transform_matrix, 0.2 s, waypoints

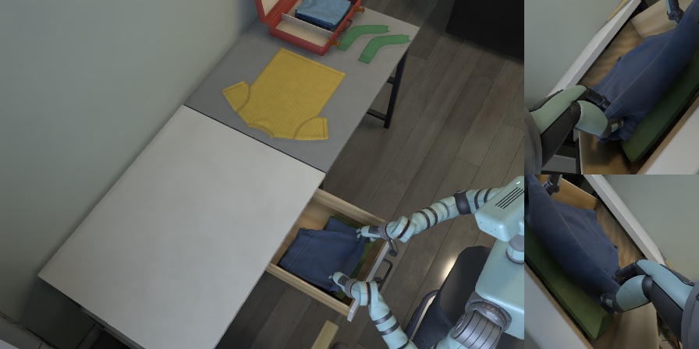R 521 -6 71, 13 2 -99, 97 18 14, 4, tips 14 33 103, 20 49 105, 3 51 106. L 524 195 73, 13 -3 -99, -98 17 -14, 3, tips 17 -34 103, 18 -51 106, 4 -48 105. Base. Camera 308 843 1955, 32 -41 -86, -85 -53 -6
right matrix: -0.178 0.975 0.135 0.521 0.984 0.177 0.021 -0.006 -0.003 0.136 -0.991 0.071; gripper: 0.004; thumb: 0.014 0.033 0.103; index: 0.020 0.049 0.105; middle: 0.003 0.051 0.106
left matrix: -0.172 -0.976 0.134 0.524 -0.985 0.170 -0.032 0.195 0.009 -0.138 -0.990 0.073; gripper: 0.003; thumb: 0.017 -0.034 0.103; index: 0.018 -0.051 0.106; middle: 0.004 -0.048 0.105
base: 0.000 0.000 0.000

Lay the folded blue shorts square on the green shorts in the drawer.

right matrix: -0.179 0.975 0.134 0.521 0.984 0.177 0.021 -0.006 -0.003 0.136 -0.991 0.071; gripper: 0.000; thumb: 0.017 0.061 0.088; index: 0.017 0.029 0.096; middle: 0.004 0.038 0.099
left matrix: -0.172 -0.976 0.134 0.523 -0.985 0.169 -0.032 0.195 0.008 -0.138 -0.990 0.071; gripper: 0.000; thumb: 0.017 -0.061 0.088; index: 0.016 -0.028 0.095; middle: 0.004 -0.038 0.100
